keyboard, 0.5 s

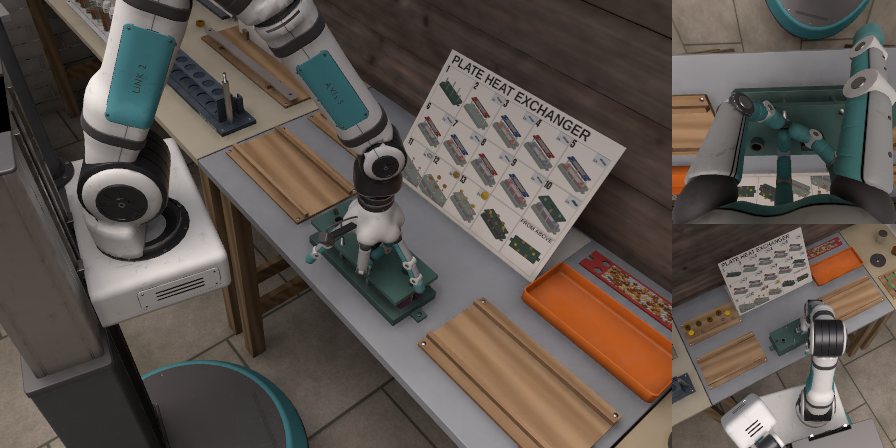R 76 797 695, 0 100 0, 31 0 95, 10, tips 0 -12 132, 101 -33 139, 8 11 133, -7 10 133, -98 -32 141. Base. Camera 886, 1 71 70, 100 -2 0

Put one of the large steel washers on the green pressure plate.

> d1 f5 x10
